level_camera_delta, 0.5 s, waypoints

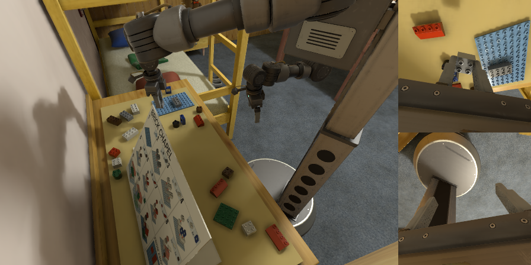R 259 644 758, 18 98 4, -8 -3 100, 110. L -183 556 722, 6 100 -1, 11 0 99, 30. Base. Camera 665, -1 72 69, 100 1 0

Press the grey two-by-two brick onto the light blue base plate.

R500500500 L582523603501443500470
